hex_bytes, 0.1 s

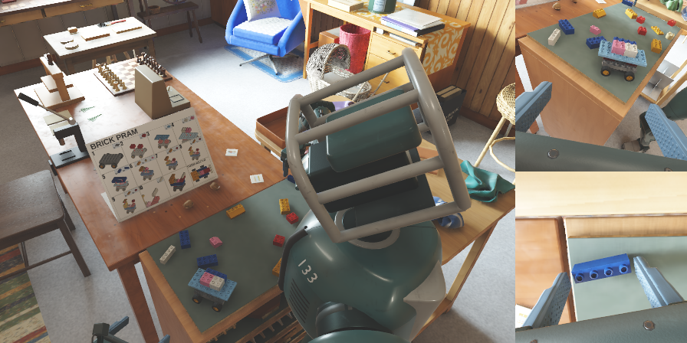R 136 1019 1191, -1 100 0, 74 0 -67, 75. L -281 907 493, 36 45 82, 91 0 -41, 110. Base. Camera 1055, -1 64 77, 100 1 0

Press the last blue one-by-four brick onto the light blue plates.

800801806800800800523800800800800800800000800800800
